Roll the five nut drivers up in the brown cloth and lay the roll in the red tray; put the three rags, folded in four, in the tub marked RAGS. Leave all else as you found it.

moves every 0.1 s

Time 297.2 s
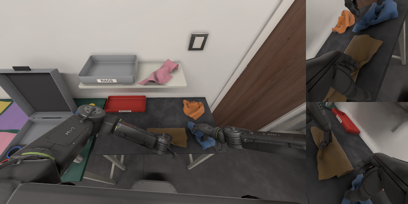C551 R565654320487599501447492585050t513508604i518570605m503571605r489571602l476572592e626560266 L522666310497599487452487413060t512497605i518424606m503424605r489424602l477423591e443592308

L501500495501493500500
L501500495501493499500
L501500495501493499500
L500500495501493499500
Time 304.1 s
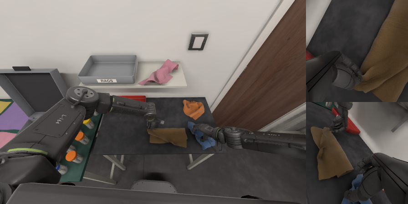C551 R566654320487599501447492585050t513508604i518570605m503571605r489571602l476572592e626560266 L501667337483588456468453418000t512462602i517453605m503456604r489457602l477455592e440575316

Li500511496
Lm500502499l500501500
hold
Lt503487494r500501500
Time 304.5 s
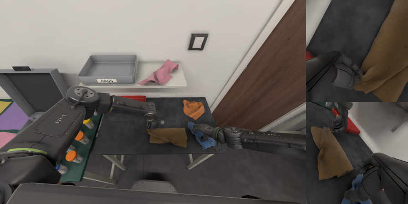C551 R566654320487599501447492585050t513508604i518570605m503571605r489571602l476572592e626560266 L501667337483588456468453418000t512459601i519453605m503456604r489458603l477456592e440575316

hold
Ll500501500
hold
hold
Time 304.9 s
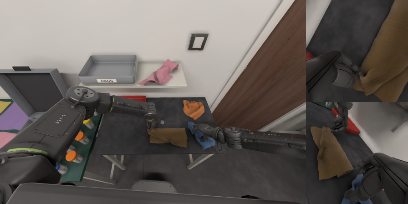C551 R566654320487599501447492585050t513508604i518570605m503571605r489571602l476572592e626560266 L501667337483588456468453418000t512455600i518458604m503455604r489458603l477457592e440575316

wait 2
L500498497
L501496494
L502495492
L502495491
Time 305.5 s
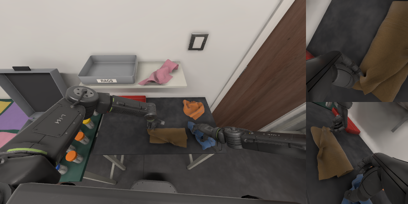C551 R566654320487599501447492585050t513508604i518570605m503571605r489571602l476572592e626560266 L501666335483588457468453418000t512455600i519458604m503455604r489458603l477457592e440575316

L501495491
L501494490e500495502
L501494489
L502494488
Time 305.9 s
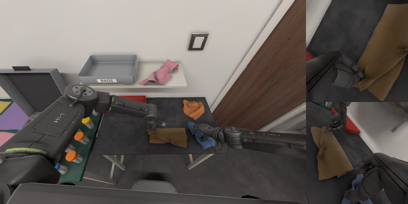C551 R566654320487599501447492585050t513508604i518570605m503571605r489571602l476572592e626560266 L502664332483589457468453418000t512455600i519458604m503455604r489458603l477457592e439573316

L501495488
L499497488501500499500
L498498487502500499500
L497499487503500499500
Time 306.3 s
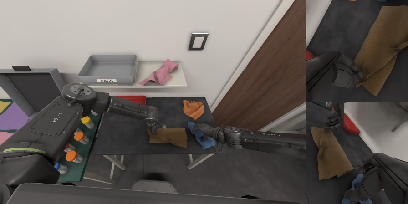C551 R566654320487599501447492585050t513508604i518570605m503571605r489571602l476572592e626560266 L502663328484589458468455417000t512455600i519458604m503455604r489458603l477457592e438573316

L496500486504500499500
L495501487504500498500
L495501487504500498500
L495501488503500498500
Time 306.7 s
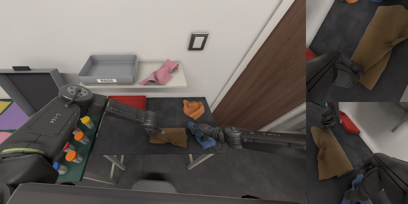C551 R566654320487599501447492585050t513508604i518570605m503571605r489571602l476572592e626560266 L501663324485591462467460415000t512455600i519458604m503455604r489458603l477457592e435573316

L494503488503500499500e494501498
L493504489504500499500e494502498
L493504489504500498500e494504497
L493505489504500498500
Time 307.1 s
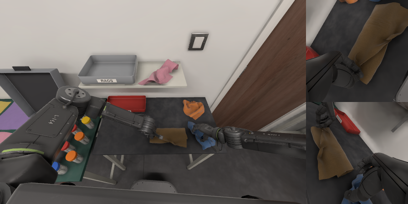C551 R566654320487599501447492585050t513508604i518570605m503571605r489571602l476572592e626560266 L499665320487593467466464413000t512455600i519458604m503455604r489458603l477457592e432575315

L493504490504500498500
L494504491
L495503492503500499500
L495503492504500499500
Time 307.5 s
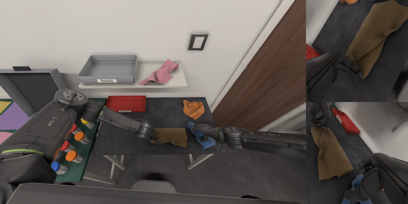C551 R566654320487599502447492585050t513508604i518570605m503571605r489571602l476572592e626560266 L498666317488595470466468412000t512455600i519458604m503455604r489458603l477457592e430577313

hold
hold
L499500498500500499500
hold
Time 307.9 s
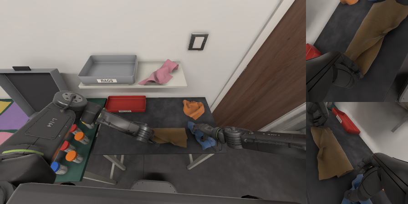C551 R566654320487599502447492585050t513508604i518570605m503571605r489571602l476572592e626560266 L497667316489596473465471411000t512455600i519458604m503455604r489458603l477457592e429578313

Lr500499500l500499500
Lt502500500i499501500m501502500
Lt501508503i500497502m501500501
Lt500508502
hold
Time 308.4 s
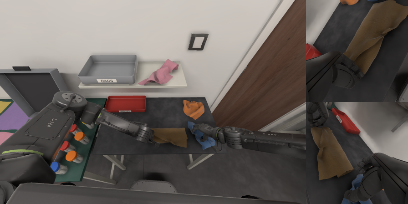C551 R566654320487599501447492585050t513508604i518570605m503571605r489571602l476572592e626560266 L497667316490596473465471411000t512458601i519456605m504455605r489458603l477456592e429578312

Lt500506501i501499500
L499495500t500506502l500499500
L499488500t500507502i501497501m500498500r500497500l500497500
L499483501t500509502i500495501m500496500r500493500l500494500
